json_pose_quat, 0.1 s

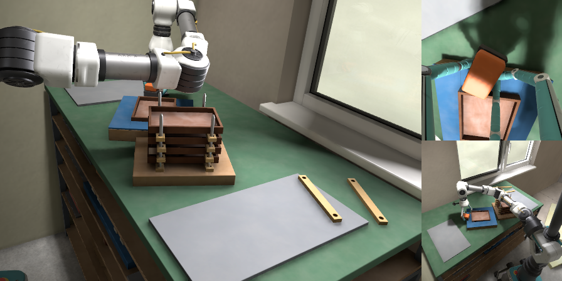R 506 -512 860, -4 5 -100, -47 -88 -2, 35, tips 0 -44 198, 5 13 194, -4 13 194. Base. Camera -738 -484 1290, 88 -17 -44, -15 -99 8
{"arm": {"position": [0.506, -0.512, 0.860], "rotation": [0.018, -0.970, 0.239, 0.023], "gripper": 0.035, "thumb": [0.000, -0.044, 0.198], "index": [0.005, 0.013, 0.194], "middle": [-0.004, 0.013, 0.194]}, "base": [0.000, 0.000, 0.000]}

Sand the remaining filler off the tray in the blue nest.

{"arm": {"position": [0.515, -0.509, 0.859], "rotation": [0.021, -0.988, 0.150, 0.025], "gripper": 0.020, "thumb": [0.000, -0.007, 0.190], "index": [-0.006, -0.003, 0.187], "middle": [0.004, -0.015, 0.185]}}
